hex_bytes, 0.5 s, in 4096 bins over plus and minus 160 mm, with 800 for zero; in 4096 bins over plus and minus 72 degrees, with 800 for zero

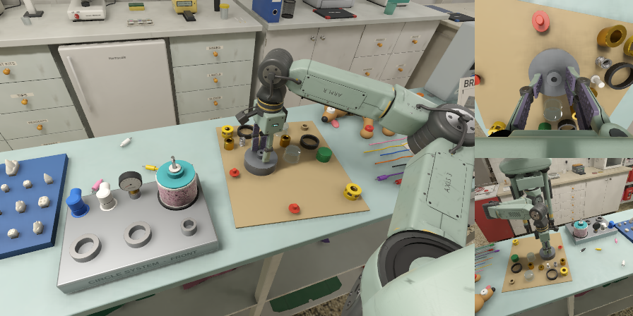R 98 496 552, 0 100 0, -32 0 95, 42. Base. Camera 558, 4 69 72, 100 -5 0

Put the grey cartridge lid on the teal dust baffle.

7FF7FD813800800800CFB800800800
